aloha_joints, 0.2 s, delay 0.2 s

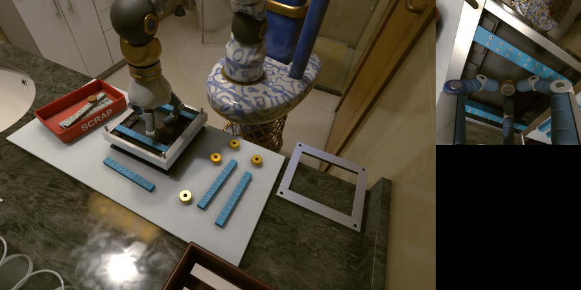R joints -2 19 5 104 -2 57 -94, 492 52 51, 0 1 -100, -21 98 0, 32, tips 0 -25 132, 20 11 132, -20 12 132. Torso joints 400. Camera 722 414 481, -51 -39 -77, -65 76 4
[-0.040, 0.326, 0.093, 1.819, -0.030, 0.993, -1.636, 0.22, 0.000, -0.025, 0.132, 0.020, 0.011, 0.132, -0.020, 0.012, 0.132, 0.400]

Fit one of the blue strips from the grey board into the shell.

[-0.037, 0.289, 0.097, 1.767, -0.027, 1.083, -1.639, 0.24, 0.000, -0.025, 0.132, 0.022, 0.012, 0.133, -0.022, 0.012, 0.132, 0.400]
